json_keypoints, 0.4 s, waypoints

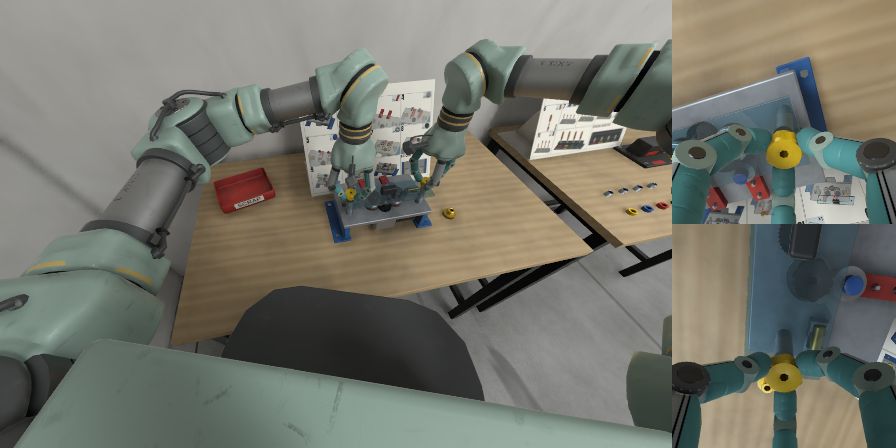R 558 -162 154, 0 0 -100, 100 -4 0, 21, tips 0 -19 145, 17 9 145, -14 9 145. L 491 27 154, 0 0 -100, -54 84 0, 20, tips 0 19 146, 16 -10 146, -15 -9 145. Base. Camera 100 9 543, 59 8 -80, 14 -99 0
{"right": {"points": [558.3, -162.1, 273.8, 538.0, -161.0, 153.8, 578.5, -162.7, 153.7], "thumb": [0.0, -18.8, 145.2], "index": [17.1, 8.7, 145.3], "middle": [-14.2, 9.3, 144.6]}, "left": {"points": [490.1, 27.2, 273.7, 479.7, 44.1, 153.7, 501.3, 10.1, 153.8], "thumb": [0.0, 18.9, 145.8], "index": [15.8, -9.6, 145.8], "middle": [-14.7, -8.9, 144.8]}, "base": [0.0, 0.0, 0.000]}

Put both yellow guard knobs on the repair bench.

{"right": {"points": [558.7, -161.9, 276.4, 545.6, -163.4, 156.5, 571.2, -159.8, 156.4], "thumb": [0.0, -3.3, 137.7], "index": [-2.4, -4.9, 132.8], "middle": [2.3, -1.3, 134.1]}, "left": {"points": [490.3, 27.4, 276.4, 481.8, 36.9, 156.4, 499.2, 18.1, 156.5], "thumb": [0.0, 1.9, 136.8], "index": [-4.7, 5.9, 131.9], "middle": [3.8, 1.6, 133.8]}, "base": [0.0, -0.1, -0.001]}
